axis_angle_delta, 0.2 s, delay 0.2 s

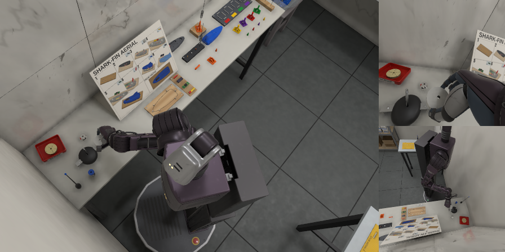R 319 -313 122, 40 4 -92, 10 -99 0, 30, tips 13 10 104, 13 69 105, 5 37 54, -8 34 49, -18 35 44. Base. Camera 206 175 1389, -20 -34 -92, -96 25 12

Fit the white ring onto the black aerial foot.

position: 7.1 1.8 1.7; rotation: 0.00 -0.04 1.00 6.3; gripper: 1.5; thumb: 0.1 1.4 -0.2; index: 0.1 -1.5 -0.2; middle: 0.0 0.1 -0.1; ring: 0.0 0.1 -0.1; little: 0.0 0.0 0.0
base: 0.0 0.0 0.0
